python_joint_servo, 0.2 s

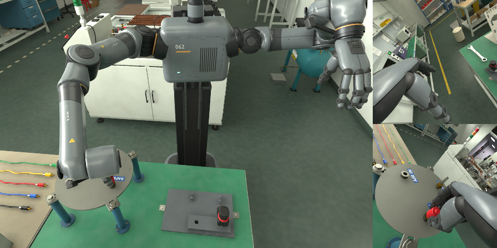R joints 86 56 -104 58 -72 107 -9, 549 -322 200, -1 0 -100, -92 -38 1, 18, tips 15 28 123, 25 61 125, 6 63 124, -13 42 57. L joints 20 92 14 125 87 -87 40, 498 340 472, 0 0 -100, -100 0 0, 96, tips 17 13 122, 29 -106 123, 6 -107 125, -18 -107 121. Torso joints 717. Base. Camera 989 -85 802, -76 3 -65, 5 100 -1
right.servo_j([1.507, 0.971, -1.806, 1.005, -1.263, 1.872, -0.156])
right.gripper.move(0.018)
right.move_thumb(0.015, 0.028, 0.123)
right.move_index(0.025, 0.061, 0.125)
right.move_middle(0.006, 0.063, 0.124)
right.move_ring(-0.013, 0.042, 0.057)
left.servo_j([0.342, 1.598, 0.241, 2.175, 1.511, -1.520, 0.705])
left.gripper.move(0.096)
left.move_thumb(0.017, 0.013, 0.122)
left.move_index(0.029, -0.106, 0.123)
left.move_middle(0.006, -0.107, 0.125)
left.move_ring(-0.018, -0.107, 0.121)
torso.move(0.717)
base.move(0.000, 0.000, 0.000)

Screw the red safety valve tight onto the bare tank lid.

right.servo_j([1.449, 0.973, -1.791, 0.885, -1.050, 1.875, 0.160])
right.gripper.move(0.003)
right.move_thumb(0.020, 0.056, 0.113)
right.move_index(0.024, 0.046, 0.120)
right.move_middle(0.006, 0.050, 0.118)
right.move_ring(-0.013, 0.043, 0.056)
left.servo_j([0.339, 1.597, 0.244, 2.176, 1.510, -1.521, 0.704])
